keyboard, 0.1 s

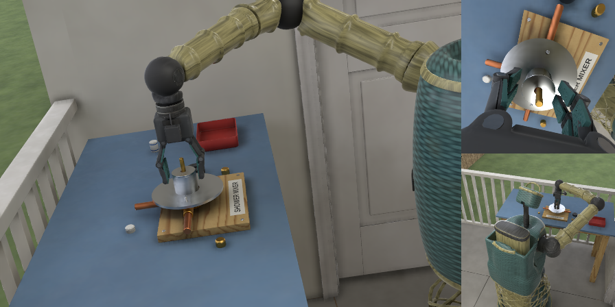R -200 597 1321, 0 100 0, 100 0 2, 70. Base. Camera 702, -6 39 92, 99 15 0

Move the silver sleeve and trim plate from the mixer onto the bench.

> f2
